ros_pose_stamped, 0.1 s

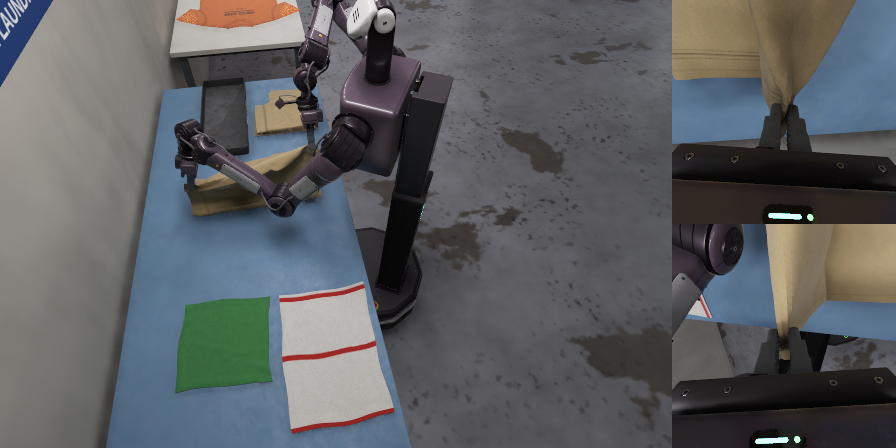R 237 81 249, -20 33 -92, 48 -79 -39, 11. L 596 308 139, 12 26 -96, -51 85 17, 6. Base. Camera -189 967 1105, 22 -56 -80, -93 -36 0
right_pose: {position: {x: 0.2368, y: 0.0814, z: 0.2489}, orientation: {x: -0.944, y: -0.264, z: 0.054, w: 0.190}}
right_gripper: {position: 0.0106}
left_pose: {position: {x: 0.5961, y: 0.3076, z: 0.1387}, orientation: {x: -0.254, y: 0.956, z: 0.112, w: 0.095}}
left_gripper: {position: 0.0062}
base: {forward: 0.0000, left: 0.0000, turn_left: 0.000}

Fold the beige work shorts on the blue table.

right_pose: {position: {x: 0.2299, y: 0.0921, z: 0.2554}, orientation: {x: -0.945, y: -0.265, z: 0.050, w: 0.186}}
right_gripper: {position: 0.0055}
left_pose: {position: {x: 0.5918, y: 0.3141, z: 0.1436}, orientation: {x: -0.256, y: 0.957, z: 0.099, w: 0.100}}
